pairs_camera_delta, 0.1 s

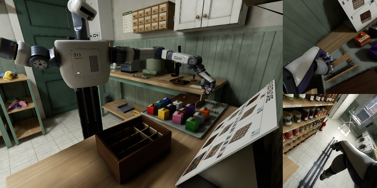R -495 -76 311, 1 95 32, -57 27 -78, 96, tips 15 -12 123, 21 106 124, 4 106 125, -13 107 122, -28 104 102. L 423 -8 858, 2 95 32, -71 -21 67, 1, tips 15 -38 124, 24 -54 126, 7 -54 126, -9 -40 59, -21 -40 53. Base. Camera 376, -1 -95 -32

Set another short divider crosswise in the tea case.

R: position x=+0 y=+0 z=+0 | L: position x=-23 y=-35 z=-32 rotation rx=-0.3 ry=+3.7 rz=+1.6 grip=-1 thumb thumb_x=+1 thumb_y=-9 thumb_z=-3 index index_x=-1 index_y=+5 index_z=-2 middle middle_x=-1 middle_y=+5 middle_z=-2 ring ring_x=-1 ring_y=-1 ring_z=-2 little little_x=+0 little_y=+0 little_z=+0 | base forward=+0 left=+0 turn_left=+0.0
